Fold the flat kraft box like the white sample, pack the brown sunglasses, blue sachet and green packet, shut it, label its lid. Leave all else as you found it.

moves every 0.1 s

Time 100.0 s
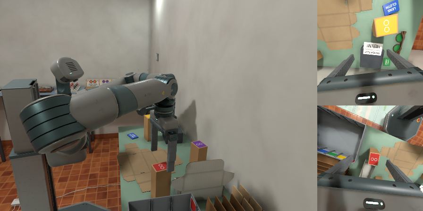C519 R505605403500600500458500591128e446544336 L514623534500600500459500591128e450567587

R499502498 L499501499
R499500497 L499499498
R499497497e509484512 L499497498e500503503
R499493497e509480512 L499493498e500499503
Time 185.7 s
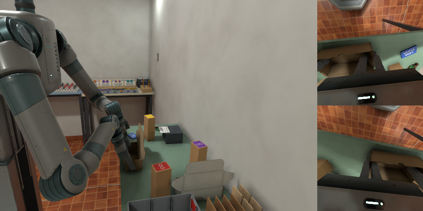C519 R472653454536593510474500597007e435599360 L461650497527595518471490595024e401595553

L498505503503499501490
L498505502502500501490
L498504502500501500491
L499503501496502499493
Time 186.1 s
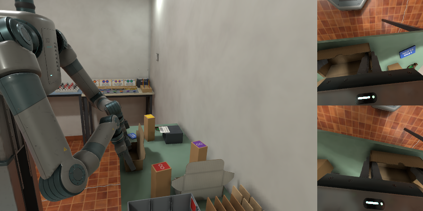C519 R472652454536593510474500597007e435598360 L461650498527595517471491595011e400595555

L499502499494502498494
L499501499493502498495
hold
hold
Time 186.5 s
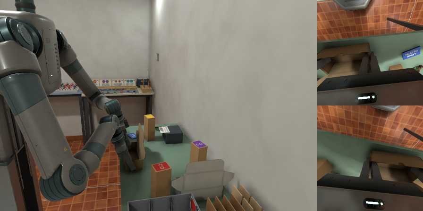C519 R472652454536593509474500597007e435599360 L461650498530595508474500596007e396594559

hold
hold
L500504499501500497500
R499500499500500500519 L499506499502500494500
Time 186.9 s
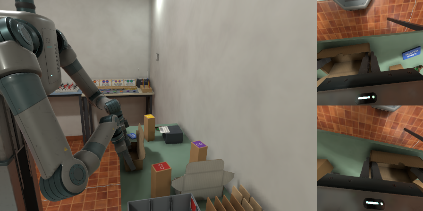C519 R472652454537593510474500597007e435599360 L461650498530595508473500596007e396594559

L498507499503500490500
R499500499 L498508499504500489500e480499513
R500496499 L498509499503500491500
R501489499
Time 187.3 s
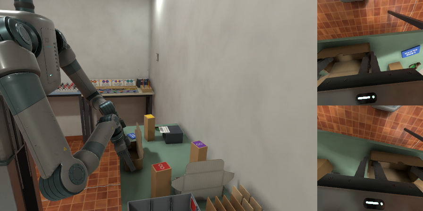C519 R472652454536593509474500597026e435598360 L461649498541591511473500596007e392595560

R501475499
R500463500502500500500e517497518
R498457507508496501500e515495510
R494461515516492502500e510494498
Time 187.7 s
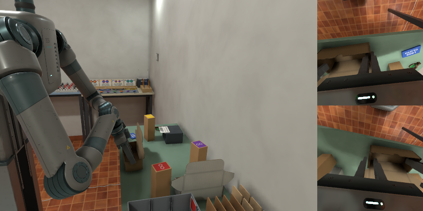C519 R472640455536592513473497596026e439597360 L461650498542590511473500596008e392595560

R491473523523488503500
R489485528528485503500
R488493530531484503500
R487497530532483503493
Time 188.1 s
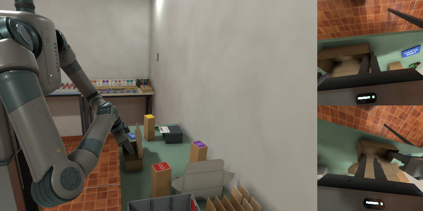C519 R469633464529585545459469586026e436594348 L461650498542590512473500596008e392595560

R487497530533483503500
R486497531533483503494
R487497535533484503500e514490497
R489498538531485503500e530489510
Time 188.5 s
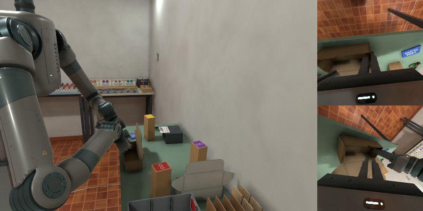C519 R464631476514562577445440558013e433589338 L461650498542590512473500596008e392595560

R497500540524489502500e537493527
R503503540516493502487e534501539
R505506540508496501500e524510548
R504509538
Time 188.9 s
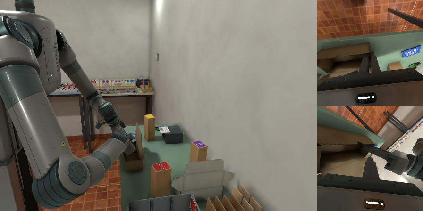C519 R464632490504543590442427537000e444586344 L461650498542590512473500596008e392595560

R501510530
R498511522
R498513511 L498510499
R499514504 L498511499
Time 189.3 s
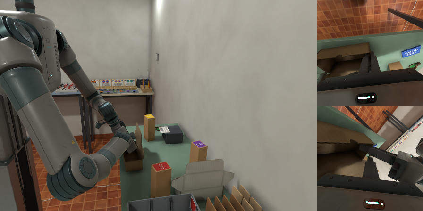C519 R464635500503542591441427536000e445590353 L461650498542590511473500596008e392595560

R500515499 L498513499
R500513499 L497514499
R500512499 L496515498
R499511499 L495515498
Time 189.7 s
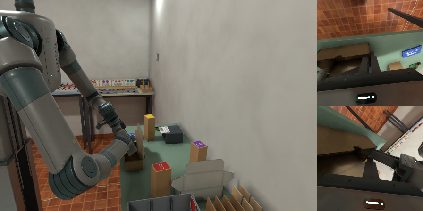C519 R464638500503542591441427535000e446590354 L462651498543590512473500596008e391595560

R499512499 L495516498
R499513499
hold
hold
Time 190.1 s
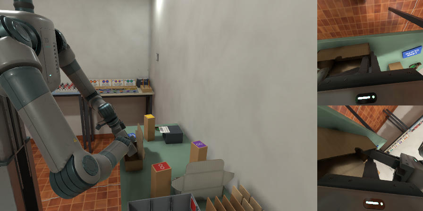C519 R464639500504540592441427534000e447589354 L462651498543589512473501596008e391595560

hold
hold
hold
hold
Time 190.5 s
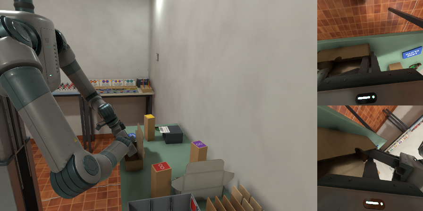C519 R464639500504540592441427534000e447589354 L462652498543589512473500596008e391595560

hold
hold
hold
hold
